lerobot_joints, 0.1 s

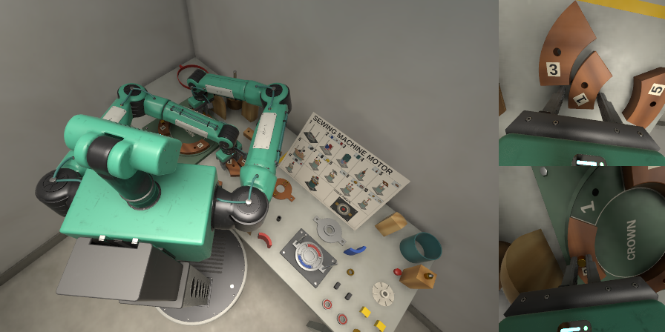R joints 93 12 -107 79 -85 73 18, 639 2 57, 1 1 -100, -73 68 0, 16. L joints 83 -4 -103 99 81 -79 -26, 399 -154 20, 0 0 -100, -76 65 0, 64. Torso joints 572. Base. Camera -146 -245 1015, 47 0 -88, 8 -100 4
{"right_j1.pos": 92.7, "right_j2.pos": 12.3, "right_j3.pos": -107.0, "right_j4.pos": 78.9, "right_j5.pos": -84.6, "right_j6.pos": 73.3, "right_j7.pos": 18.2, "right_grip.pos": 15, "left_j1.pos": 83.4, "left_j2.pos": -3.9, "left_j3.pos": -102.6, "left_j4.pos": 99.0, "left_j5.pos": 80.9, "left_j6.pos": -79.1, "left_j7.pos": -26.2, "left_grip.pos": 58, "t1.pos": 572.5, "forward.pos": 0.0, "left.pos": 0.0, "turn_left.pos": 0.0}

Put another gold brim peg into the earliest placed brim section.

{"right_j1.pos": 92.6, "right_j2.pos": 12.3, "right_j3.pos": -107.0, "right_j4.pos": 78.8, "right_j5.pos": -84.6, "right_j6.pos": 73.2, "right_j7.pos": 18.2, "right_grip.pos": 30, "left_j1.pos": 83.4, "left_j2.pos": -3.9, "left_j3.pos": -102.6, "left_j4.pos": 99.0, "left_j5.pos": 81.0, "left_j6.pos": -79.1, "left_j7.pos": -26.2, "left_grip.pos": 22, "t1.pos": 572.4, "forward.pos": -0.1, "left.pos": 0.1, "turn_left.pos": 0.0}
